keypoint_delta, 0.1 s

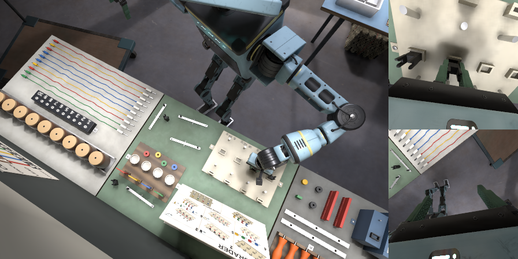R -313 726 765, 0 100 0, -66 0 75, 110. L 284 1069 153, -1 100 -3, -86 1 50, 24. Base. Camera 1107, 0 95 31, 100 0 0

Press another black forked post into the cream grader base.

R500500500 L500513500520500488480500512
